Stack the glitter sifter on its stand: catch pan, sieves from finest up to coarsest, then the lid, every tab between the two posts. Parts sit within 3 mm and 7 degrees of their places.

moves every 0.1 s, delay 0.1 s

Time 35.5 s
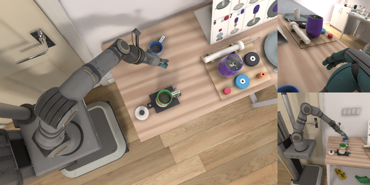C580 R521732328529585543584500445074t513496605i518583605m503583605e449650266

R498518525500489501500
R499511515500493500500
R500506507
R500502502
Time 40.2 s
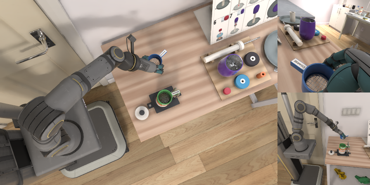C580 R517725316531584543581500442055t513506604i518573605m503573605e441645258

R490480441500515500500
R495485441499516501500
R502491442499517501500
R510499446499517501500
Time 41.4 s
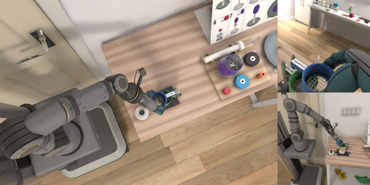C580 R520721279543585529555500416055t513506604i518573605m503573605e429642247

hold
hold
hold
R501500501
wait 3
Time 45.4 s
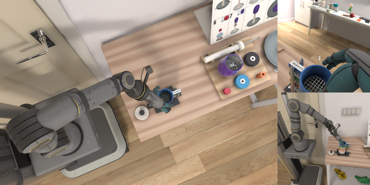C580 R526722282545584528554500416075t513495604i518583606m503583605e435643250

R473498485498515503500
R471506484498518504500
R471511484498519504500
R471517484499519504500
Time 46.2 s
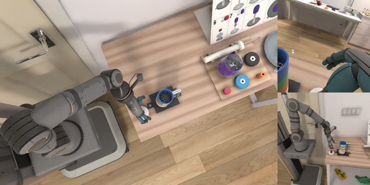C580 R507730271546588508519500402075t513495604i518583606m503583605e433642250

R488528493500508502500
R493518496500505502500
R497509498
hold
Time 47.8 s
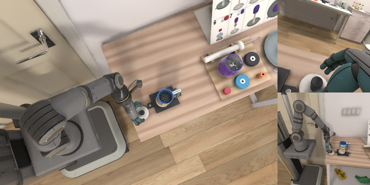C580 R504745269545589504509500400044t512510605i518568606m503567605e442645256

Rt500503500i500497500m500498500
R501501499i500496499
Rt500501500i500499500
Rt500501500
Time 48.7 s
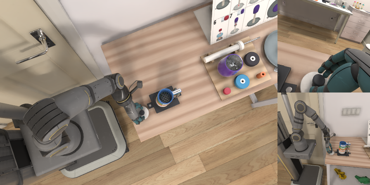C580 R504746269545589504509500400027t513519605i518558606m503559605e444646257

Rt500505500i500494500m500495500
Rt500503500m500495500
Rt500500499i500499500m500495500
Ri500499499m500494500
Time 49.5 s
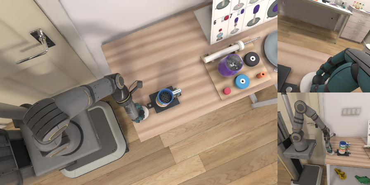C580 R504746269545589504509500400017t513522605i518552606m503551606e444646257

R501481500500499500500t500507499
R502468500500498499500i500494498m500498499
R503455501501496499500
R504447502501493499500
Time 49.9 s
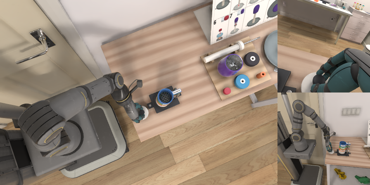C580 R504741269545589504510500400017t512523605i518552606m503552605e440644255

R506443503500491500500
R510444505500489500500t502508498
R515448506500487500500
R522455508500485500500
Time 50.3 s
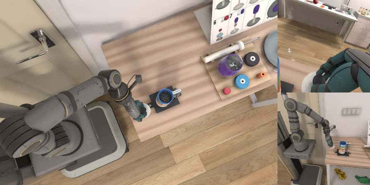C580 R506723270545589509519500402017t512523605i518552606m503552605e428642247

R529464511500483499500t501509498i499494498
R536475514500482499500
R539487518500483499500
R540499522500485500500
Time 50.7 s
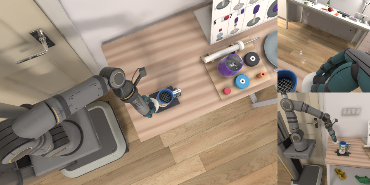C580 R514710274543589517536500407016t512523605i518552606m503552605e425641245

R534507522500489501500
R525511518
R515509511500497500500
R507505506
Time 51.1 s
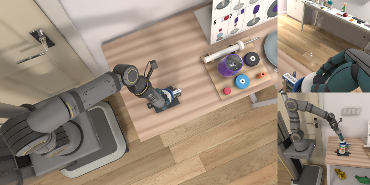C580 R526711281539589522549500413016t512523605i518552606m503552605e433642249

R503502502
hold
hold
hold
R501501499503500500500
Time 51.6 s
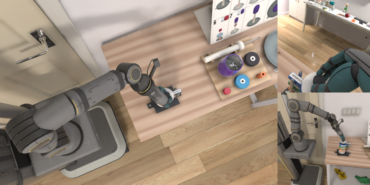C580 R527712283539589523550500413016t512523605i518552606m503552605e435643250

R501502499505500499500
R501504498507500498500
R500507498506500496500
R500509499
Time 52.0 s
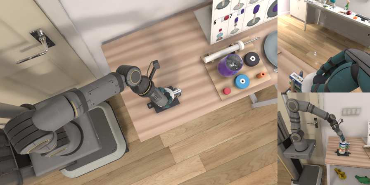C580 R528713282540587528550504414016t512523605i518552606m503552605e434642250

R500509500502500498500
R500507500
R501505500
hold
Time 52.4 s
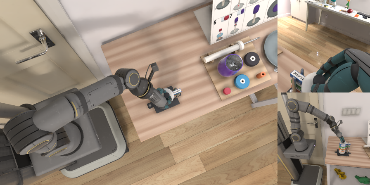C580 R528716282542585530550505414016t512523605i518552606m503552605e434642249

hold
hold
R500500499t502506499i500495499
Rt501502500i500498500m500499500
Rt500499500i500501500m500501500
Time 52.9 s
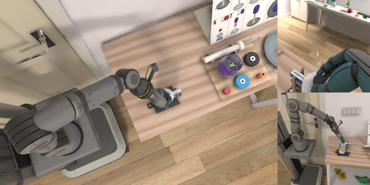C580 R528716282542585530550505414016t512523605i518552606m503552605e435642250

Rt500499500i500501500m500502500
Rt500498500i500502500m500503500
Rt500498500i500503500m500503500
Rt500495499i500507499m500506500
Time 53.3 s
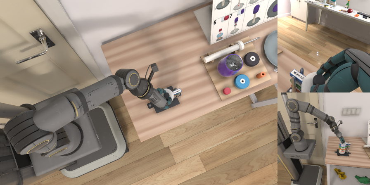C580 R528716282542585530550505414020t512521605i518554606m503554605e434642249

Rt500491499i500512499m500511500
Rt500493499
Ri500506500
Rt501499500
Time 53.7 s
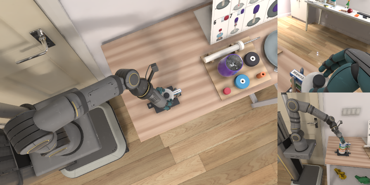C580 R528716282542585530550505414037t512514604i518564605m503563605e434642249

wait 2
R500496499
R498490498499500499500
R494481496
R489473494498500498500
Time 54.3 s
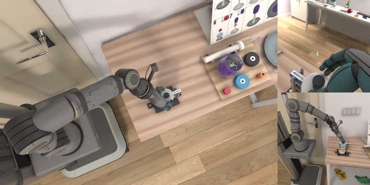C580 R527715282543585530550505414040t513513604i518566605m503565605e434642249

R484468491497500499500
R482468490497500499500
R484475490497500499500
R488484493
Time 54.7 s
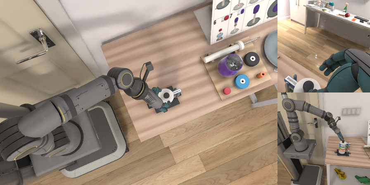C580 R523706280544585527550502414040t513513604i518566605m503565605e426641245

R494492496
R498496498
hold
hold
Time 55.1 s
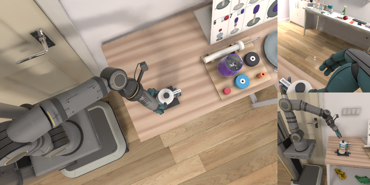C580 R520702278545586526550500414040t513513604i518566605m503565605e422641243

hold
hold
hold
hold
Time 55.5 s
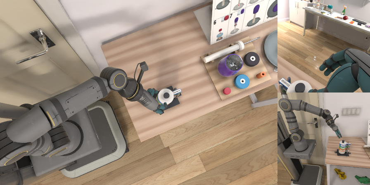C580 R520701278545586526550500414040t513513604i518566605m503565605e422641243

hold
hold
hold
hold
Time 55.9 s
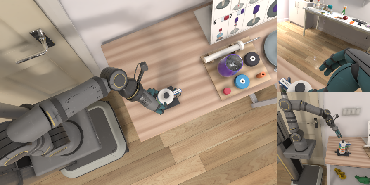C580 R520701278545586526550500414040t513513604i518566605m503565605e422641243

done
